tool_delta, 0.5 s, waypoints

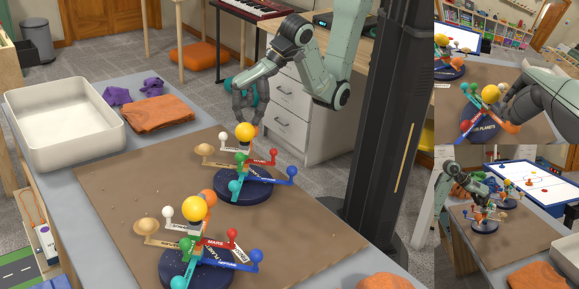R 84 583 1060, 1 97 -26, -100 0 -4, 5, tips 19 39 148, 21 72 150, 8 54 76, -13 51 67. Base. Camera 1543, 0 53 85, 100 0 0

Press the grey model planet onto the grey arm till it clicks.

R498500506500500500495t501508498i501493498m500499501r500499501 B500500500
